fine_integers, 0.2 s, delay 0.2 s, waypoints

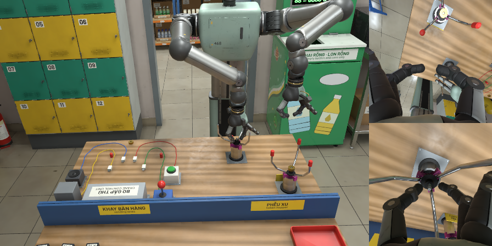R 428 46 116, -1 2 -100, -51 86 2, 30, tips 0 -24 145, 23 99 133, 0 23 147, -23 102 130. L 540 260 303, 1 0 -100, 41 -91 0, 19, tips 0 19 129, 23 -101 131, 0 -18 131, -23 -102 129. Base. Camera 1760 -17 996, -85 -12 -51, -11 99 -5
42778,4595,11623,8375,-30238,-314,2951,0,-2411,14502,2303,9879,13252,0,2309,14674,-2303,10192,12986,53969,25953,30304,30706,6534,84,1905,0,1920,12920,2303,-10113,13055,0,-1755,13065,-2303,-10246,12879,0,0,0

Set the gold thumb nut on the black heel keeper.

42835,4566,16984,8376,-30232,-112,2863,0,-2426,14521,2303,10079,13052,0,2209,14674,-2303,10303,12921,53956,25906,30315,30682,6490,54,1976,0,1954,12926,2303,-10303,12866,0,-1799,13053,-2303,-10251,12873,28,-70,-3
